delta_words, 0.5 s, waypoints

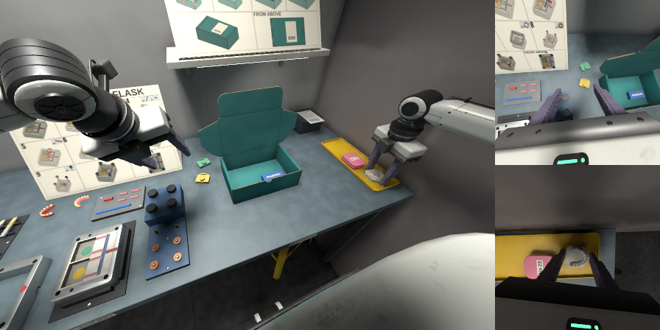R 462 432 402, 14 99 2, 16 0 -99, 61. L -201 279 318, 1 85 52, 92 -21 32, 80. Base. Head -22 44. Camera 1253, 0 69 72, 100 0 0

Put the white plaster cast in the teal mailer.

R left 1 up 8 close 9 L tipaway 0 B500500500
